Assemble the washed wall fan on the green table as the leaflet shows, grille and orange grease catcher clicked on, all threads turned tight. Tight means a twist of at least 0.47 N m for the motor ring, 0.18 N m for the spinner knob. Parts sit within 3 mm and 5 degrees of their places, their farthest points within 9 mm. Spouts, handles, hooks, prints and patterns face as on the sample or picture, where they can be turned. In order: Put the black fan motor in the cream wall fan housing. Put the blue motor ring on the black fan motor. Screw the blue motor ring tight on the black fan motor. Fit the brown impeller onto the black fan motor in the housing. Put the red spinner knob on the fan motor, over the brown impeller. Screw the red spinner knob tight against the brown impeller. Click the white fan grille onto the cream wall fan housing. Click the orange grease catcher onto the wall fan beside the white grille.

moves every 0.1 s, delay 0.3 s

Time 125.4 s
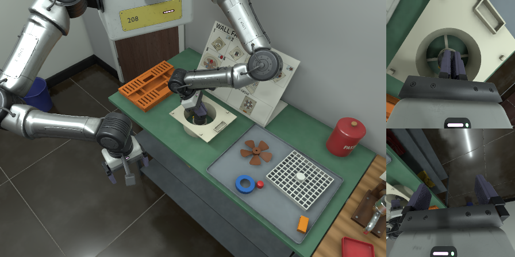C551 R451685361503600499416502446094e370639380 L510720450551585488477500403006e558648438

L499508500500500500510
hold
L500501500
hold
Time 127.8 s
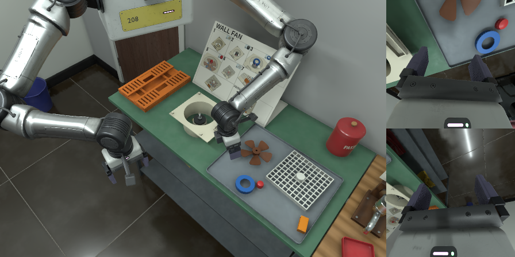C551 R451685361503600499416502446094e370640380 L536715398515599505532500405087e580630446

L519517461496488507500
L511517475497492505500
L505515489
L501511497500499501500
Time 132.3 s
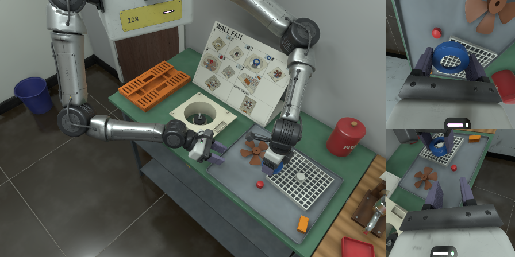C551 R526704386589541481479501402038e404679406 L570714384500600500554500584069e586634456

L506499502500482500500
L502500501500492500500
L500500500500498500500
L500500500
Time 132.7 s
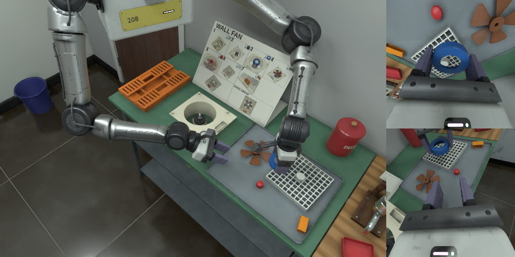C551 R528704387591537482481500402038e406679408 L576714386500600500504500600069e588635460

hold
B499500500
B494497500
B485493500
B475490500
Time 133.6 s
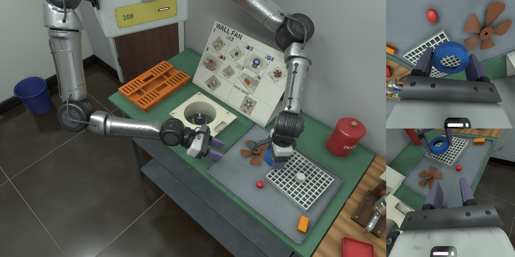C551 R523704392591537482481500402038e401679412 L570713392500600500496500600069e584635465

B441476500
B439475499
B438473499
B437473500
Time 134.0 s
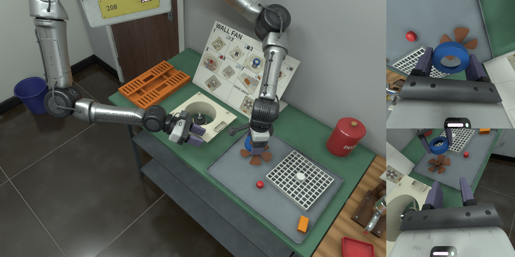C551 R505704408591537482481500402038e385679427 L553713408500600500496500600069e568635479

B439475500
B442476499
B446477499
B451479499
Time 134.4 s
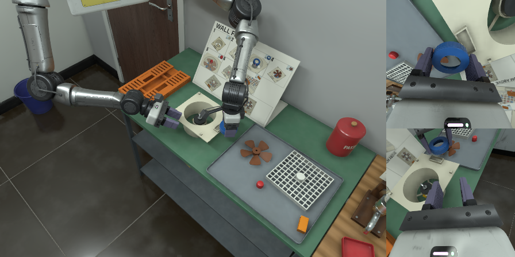C551 R483704428591537482481500402038e364679447 L531714428500600500497500600069e546635499

B458482500
B466486500
B474489500
B483493500
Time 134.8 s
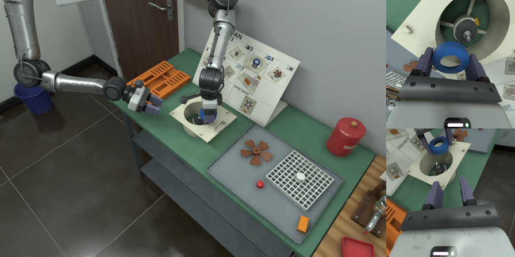C551 R465704445591537482480500402038e345679465 L512714445500600500497500600069e527635517

B492497500
hold
hold
hold
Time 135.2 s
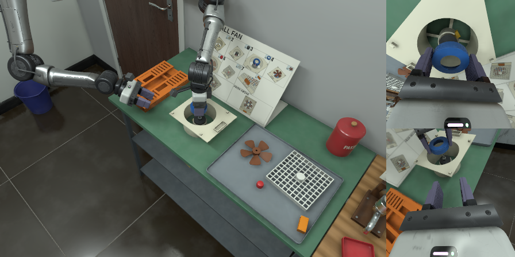C551 R457704453591537482480500402038e335679474 L504714452500600500497500600069e518635526

hold
hold
hold
hold
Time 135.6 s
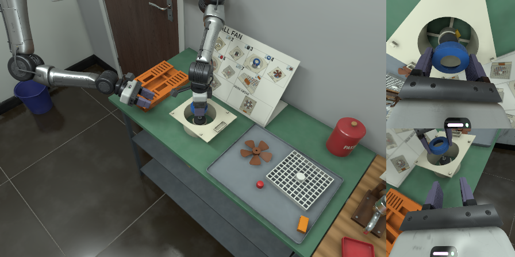C551 R457704452591537482480500402038e335679474 L505714452500600500497500600069e518635526

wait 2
R506508499 L502510499
R514517499e517505509 L503520498
R522527499e527508515 L503526498
R527533499e535505515 L503527497
R530532498e539500510 L502526498
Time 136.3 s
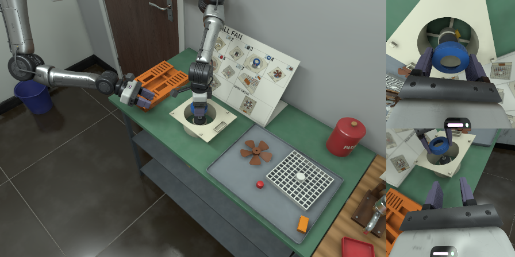C551 R458705452591537482480500402038e336680474 L505715452500600500497500600069e517636525

R530525498500499500500e539495505 L500521499
R525515499 L500515500
R518506501500500501500 L501509500
R509502500
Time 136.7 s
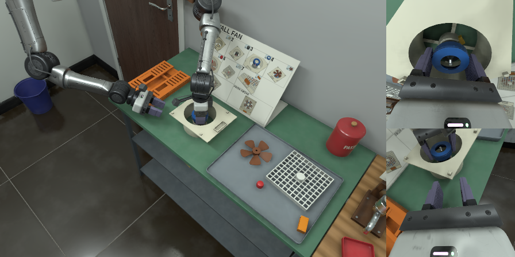C551 R469718452591537482481500402038e350681480 L506727451499600500497500600069e512642522

R503500500
L499501500
hold
L499501500500504500492
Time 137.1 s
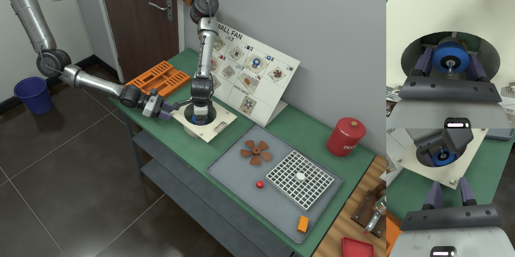C551 R477722451591537483481500402038e360679480 L507731451500600500497500600069e509644522

L499502500500523500500
L499502500500543500500
L499503500500553500500e499498497
L499503501500556500500
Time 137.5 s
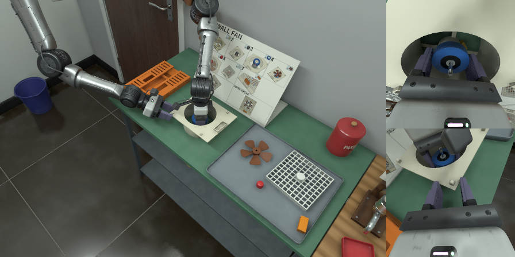C551 R477722451591538482481500402038e361679480 L507731451500600500499500600069e509644522

L499503501500557500500
L499503501500556500500e500496496
L499503501500556500500
L499503500500556500500
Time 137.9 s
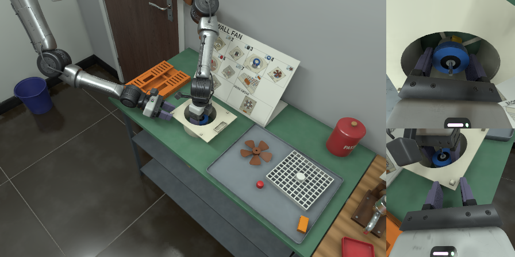C551 R477722451591538482481500402038e360679480 L507731451500600500565500576068e510643521

L500503500500556500500
L500503500500556500500e499497497
L500503500500556500500
L500503500500556500500
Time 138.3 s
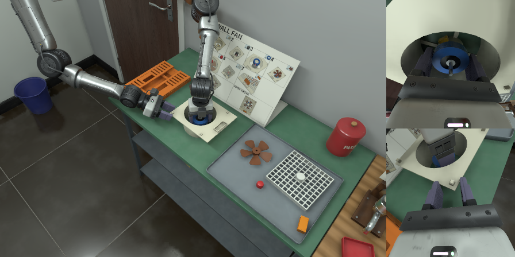C551 R477722451591538483481500402038e360679480 L507731451500600500600500494068e510642520

L500503500499556500500
L500503500499556500500e500498498
L500503500500556500500
L499503500500556500500
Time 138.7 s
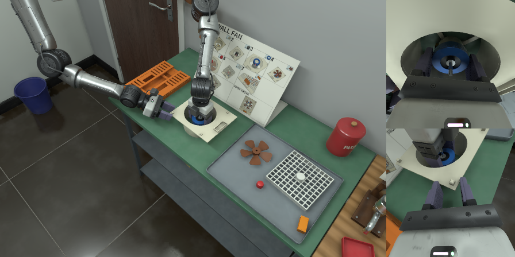C551 R477722451591538483481500402038e360679480 L507731451500600500571500429068e510641519

L499503500499556500500
L499503500500556500500e499498498
L499503500500556500500
L499503500500556500510
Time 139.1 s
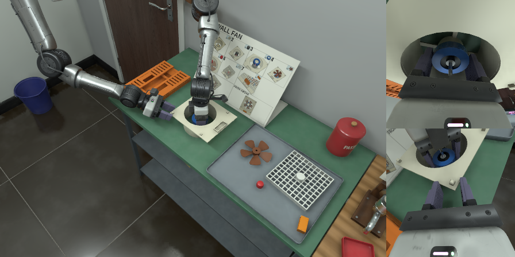C551 R477722451591538483481500402038e360679480 L507731451500600500496500400068e510640519

L499503500500556500500e499499498
L499503500500553500500
L499502500500533500500
L500500500500508501500
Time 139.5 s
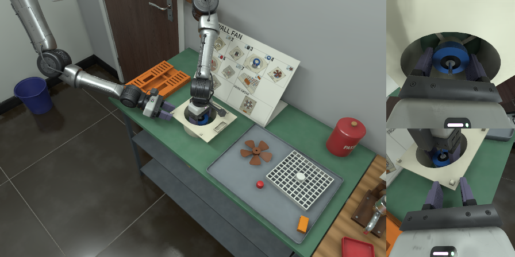C551 R477722451591538483481500402038e360679480 L507731451500600500424500435068e510639518

L501499500500480500500
L500500500500458500500e500500500
L500500500500448500500
L500499500500447500500
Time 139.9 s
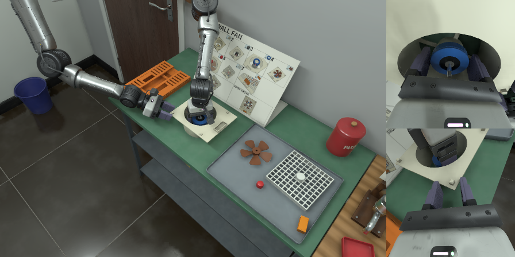C551 R477722451591538483481500402038e360679480 L506732451500600500402500478078e510639518

L500499501500446500500
L500500501500446500500e500500500
L500500500500447500500
L500499499500447500500
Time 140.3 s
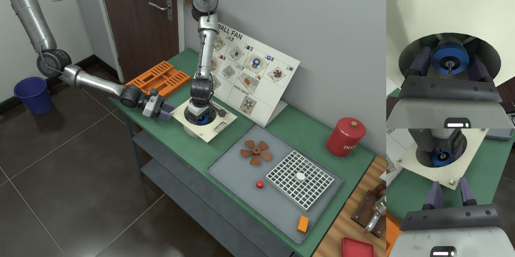C551 R477722451591538483481500402038e360679480 L507732451500600500439500421078e510639518

L500500500500447500500
L500500501500447500500e501501501
L500500500500447500500
L500499500500447500500
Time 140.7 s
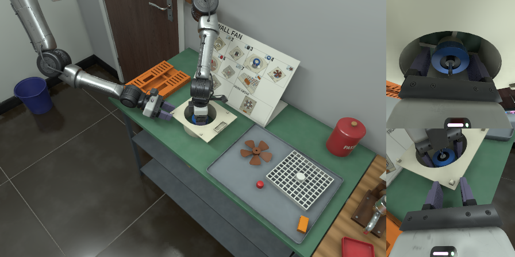C551 R477722451591538483481500402038e361679480 L506731451500600500515500401078e510640519

L500500500500446500500e500501501
L500500501500446500500
L500499500500447500500
L500500500500447500500
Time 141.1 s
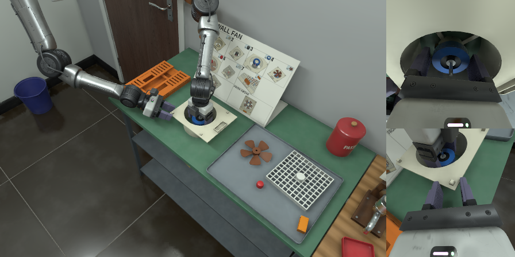C551 R477722451591538483481500402038e360679480 L506731451500600500581500441078e510641520

L500500500500447500500e499502500
L500500500500446500500
L500500499500446500500
L500501500500447500500e499503501
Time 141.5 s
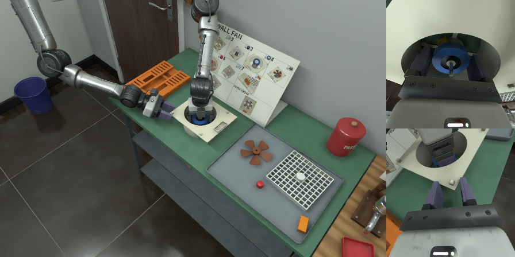C551 R477722451591538483481500402038e360679480 L507731451500600500599500517078e510642520

L500500500500447500500
L500499500500447500500
L500500500500447500500e500502502
L500501500499447500500
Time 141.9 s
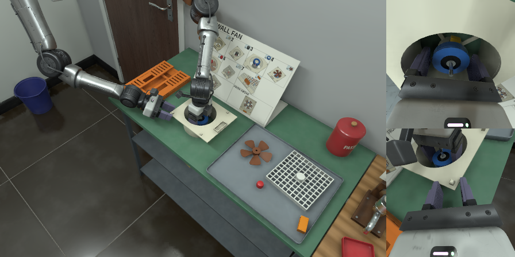C551 R477722451591538483481500402038e361679480 L506731451500600500556500583078e509643521

L500500500499447500500
L500500501500447500483
L500500500500447500500e498502501
L500500499500450500500
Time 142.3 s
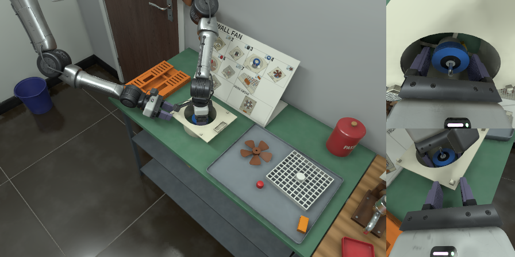C551 R477722451591538483481500402038e360679480 L507731451500600500480500598078e509644522

L500500500500469500500
L499501501500489500500
hold
hold
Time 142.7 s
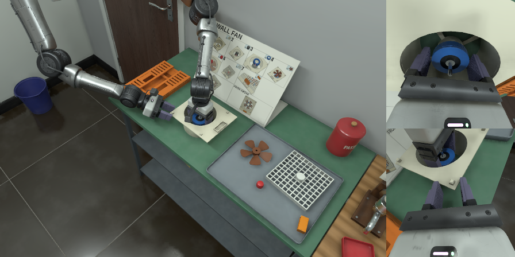C551 R477722451591538483481500402038e361679480 L507731451500600500417500556076e509646523

L500500500500500500492
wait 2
L500501500500522500500
L500501500500545500500e502496497
L500501500500553500500
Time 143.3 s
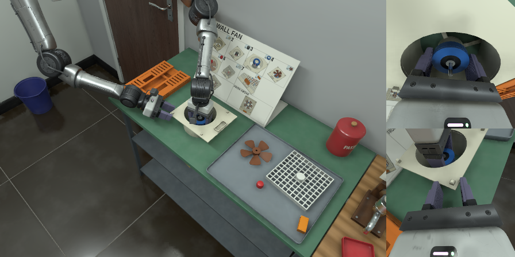C551 R477722451591538482481500402038e361679480 L507731451500600500412500547068e508646523

L500501500500553500500
L500501500500553500500
L500501500500554500500e500495497
L500501500500554500500
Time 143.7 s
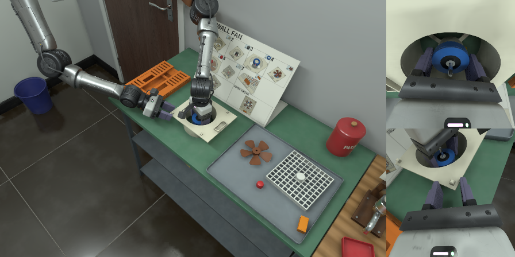C551 R477722451591538483481500402038e360679480 L507731451500600500465500594068e509645522

L500501500500553500500
L500501500500553500500
L500501500500553500500e501496497
L500501500500554500500
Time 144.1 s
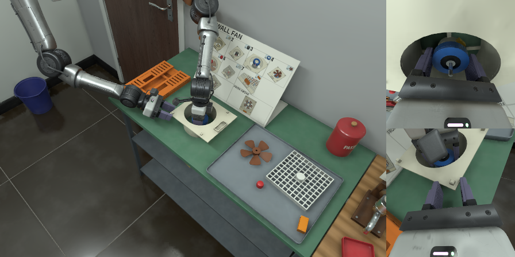C551 R477722451591538483481500402038e361679480 L507731451500600500533500594068e509644521

L500501500500553500500
L499501500500553500500
L499501500500553500500e500496496
L499501500500554500500
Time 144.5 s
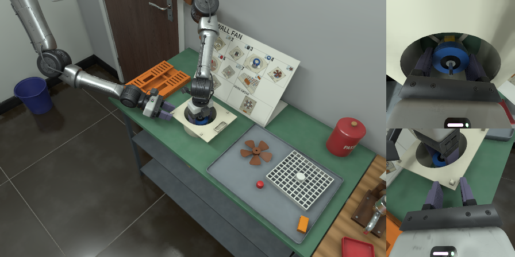C551 R477722451591538483481500402038e360679480 L507731451500600500591500542068e510642520

L499501500500553500500
L499501500500553500500
L499501500500554500500e499497497
L499501500500553500500
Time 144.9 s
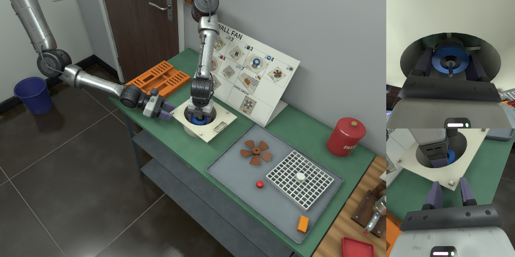C551 R477722451591538483481500402038e360679480 L507731451500600500594500465068e510641520

L499501500500553500500
L499501500500553500500
L499501500500554500500e500497497
L499501500500554500500
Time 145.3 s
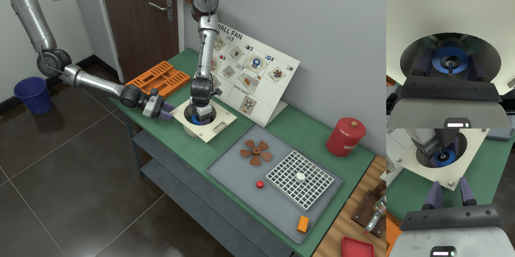C551 R477722451591538483481500402038e361679480 L507731451500600500541500409068e510640519

L499501500500553500500
L499501500500553500500
L499501500500554500511e500497498
L500501500500553500500
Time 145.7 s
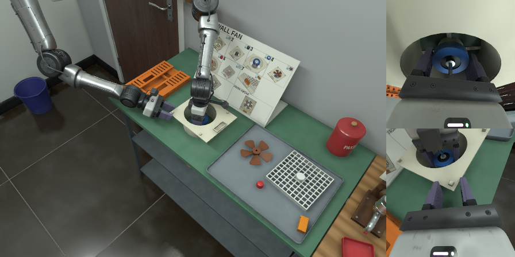C551 R477722451591538483481500402038e360679480 L507732451500600500454500411068e510639518

L500501501500550500500
L500501501500531500500
L500501501500508500500
L500500500500480500500
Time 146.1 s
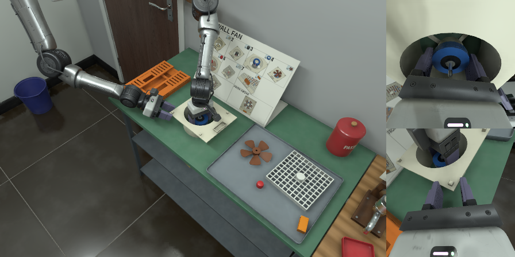C551 R477722451591538483481500402038e360679480 L507732451500600500405500469068e510639518

L500499499500458500500e500499499
L500500500500448500500
L500500500500446500500
L500500500500446500500
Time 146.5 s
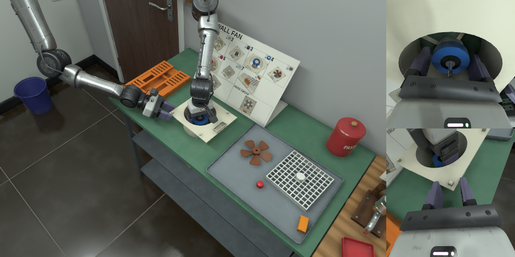C551 R477722451591538483481500402038e360679480 L506732451500600500409500458079e510639518

L501500500500447500500e500500500
L501499500500447500500
L500499499500447500500
L500500500500447500500
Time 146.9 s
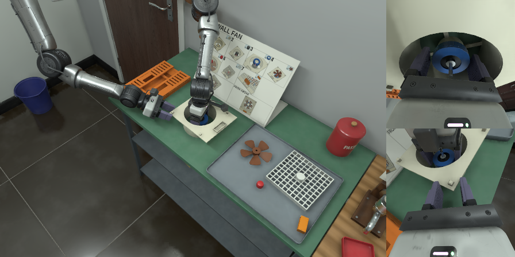C551 R477722451591538483481500402038e360679480 L506732451500600500467500406079e510640518

L500500500500447500500e500501500
L500500500500446500500
L500500500500447500500
L500500501500447500500e500502501
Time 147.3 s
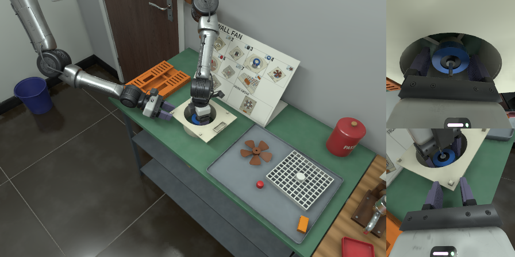C551 R477722451591538483481500402038e360679480 L507732451500600500553500415079e510640519

L500500500500446500500
L500500499500447500500
L500500500500447500500e500502501
L500500501500446500500
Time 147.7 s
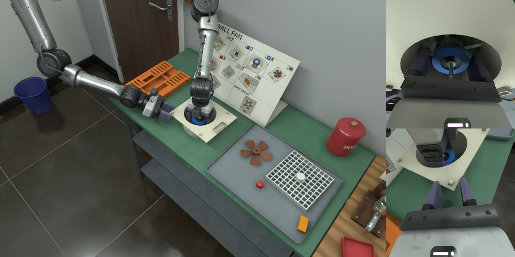C551 R477722452591538483481500402038e361679480 L507732451500600500595500469079e510641520

L500500500500446500500
L500500500500447501500e500501501
L499500500500447501500
L500500500500447500500
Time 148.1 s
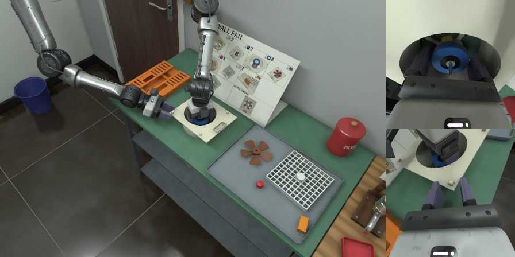C551 R477722451591538483481500402038e360679480 L507732451500600500588500547079e510642520

L500501500500447500500
L500500500500447500500
L500500500500447500500e499502501
L500500500500447500500
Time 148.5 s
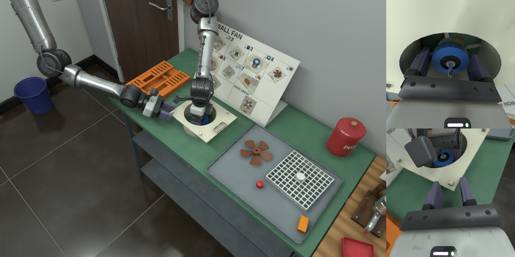C551 R477722451591538483481500402038e360679480 L506732451500600500529500596079e509643521

L500500500500447500483
L500500500500446500500e500503502
L500500500500450500500
L500500500500469500500
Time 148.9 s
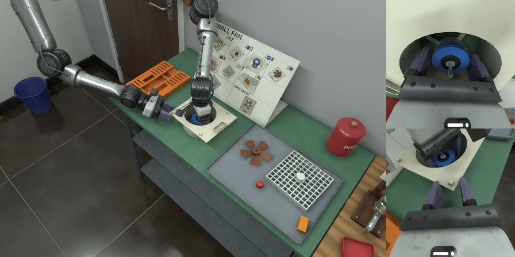C551 R477722451591538483481500402038e361679480 L507732451500600500452500588079e509645522

L500500500500489500500
L500500500
hold
hold
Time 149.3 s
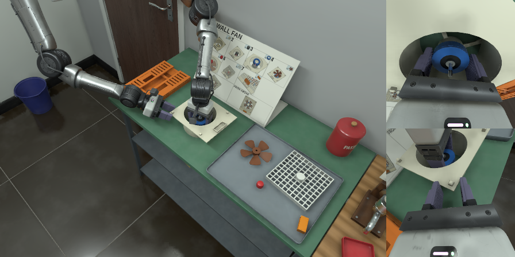C551 R477722451591538483481500402038e360679480 L507732451500600500412500547069e509646523

L500500500500500500492
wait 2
L500500500500522500500
L500500500500545500500
L500501500500553500500e501495496
L500501500500553500500
L500501500500553500500
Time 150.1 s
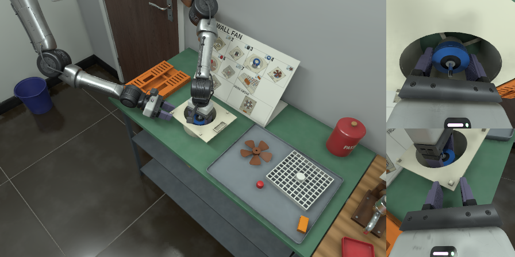C551 R477722451591538483481500402038e360679480 L507732451500600500431500572068e509646523

L500500500500553500500
L500500500500554500500e501495497
L500500500500554500500
L500500500500553500500
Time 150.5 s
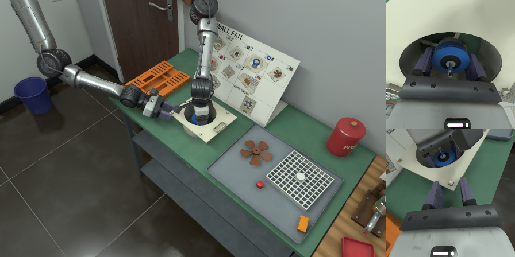C551 R477722451591538483481500402038e360679480 L507732451500600500493500600068e509645522

L500500500500553500500
L500501500500554500500e500495497
L500501500500554500500
L500501500500553500500
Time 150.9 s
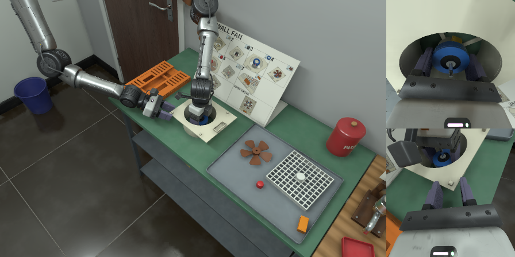C551 R477722451591538483481500402038e360679480 L507732451500600500566500575068e509643521

L500501501500553500500
L500501501500553500500e501497498
L500501501500553500500
L500501500500553500500
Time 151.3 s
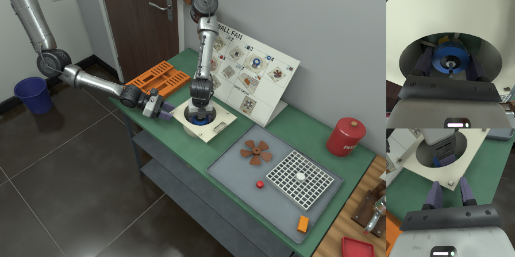C551 R477722451591538483481500402038e360679480 L507732451500600500600500504068e509642520

L500501500500554500500
L500501500500553500500e500496498
L500501501500553500500
L500501500500554500500
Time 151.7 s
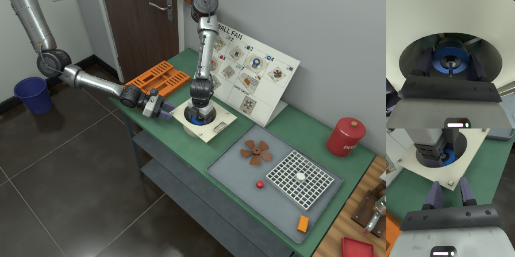C551 R477722451591538483481500402038e360679480 L506732451500600500573500432068e509641519

L500501500500554500500
L500501500500553500500e500497498
L500501500500553500500
L500501500500553500500
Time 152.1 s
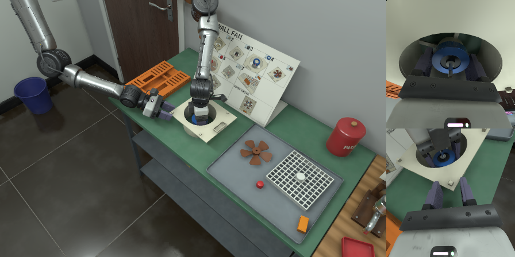C551 R477722451591538483481500402038e360679480 L506732451500600500502500400068e510640518

L500500500500554500510
L500500500500554500500e500497498
L500500500500550500500
L500500500500531500500
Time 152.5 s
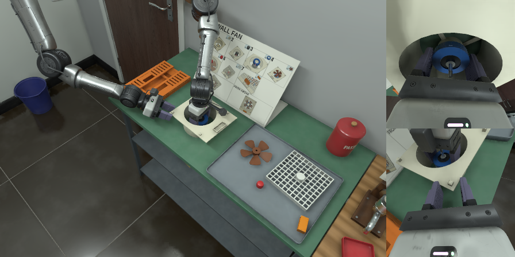C551 R477722451591538483481500402038e360679480 L507732451500600500430500428068e510639518

L500500500500508500500
L500500500500479500500
L500500500500457500500
L500500500500449500500e500500500
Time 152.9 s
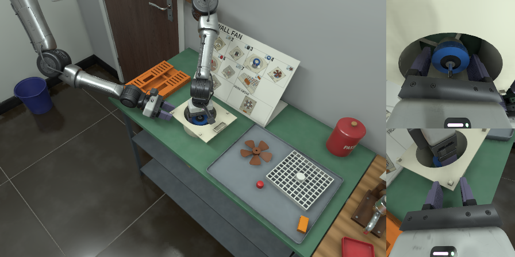C551 R477722451591538483481500402038e360679480 L506732451500600500402500478078e510639518

L500500500500447500500
L500500499500447500500
L500500500500447500500e500501501
L500500500500447500500
